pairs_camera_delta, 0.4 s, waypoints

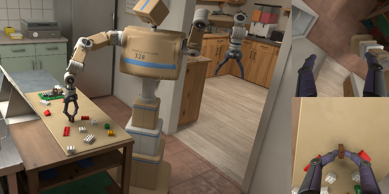R -445 112 1656, -8 92 39, 57 -27 77, 12, tips 0 -12 147, 0 17 147. L 473 -128 1578, -9 92 39, -98 -16 15, 126, tips 0 75 146, 0 -74 147. Base. Camera 831, 9 -92 -38

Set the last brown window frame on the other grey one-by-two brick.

R: position x=-1 y=-9 z=-1 rotation rx=+0.0 ry=+0.9 rz=+0.4 grip=-12 thumb thumb_x=+0 thumb_y=+30 thumb_z=-19 index index_x=+0 index_y=-43 index_z=-29 | L: position x=+0 y=+0 z=+0 | base forward=+0 left=+0 turn_left=+0.0
